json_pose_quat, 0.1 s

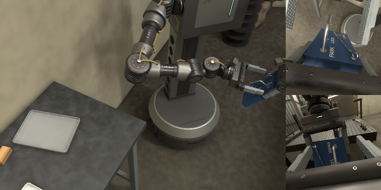R 563 -4 238, 60 80 -4, 80 -60 -1, 110. L 566 38 197, -28 -36 -89, -80 60 1, 100. Camera 1132 -673 1047, -61 18 -77, 29 96 0
{"right": {"position": [0.563, -0.004, 0.238], "rotation": [0.315, -0.646, -0.317, -0.619], "gripper": 0.110}, "left": {"position": [0.566, 0.038, 0.197], "rotation": [0.210, 0.434, -0.870, 0.101], "gripper": 0.100}}

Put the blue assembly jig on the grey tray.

{"right": {"position": [0.554, -0.007, 0.228], "rotation": [0.315, -0.642, -0.316, -0.624]}, "left": {"position": [0.565, 0.038, 0.200], "rotation": [0.214, 0.434, -0.869, 0.103], "gripper": 0.090}}
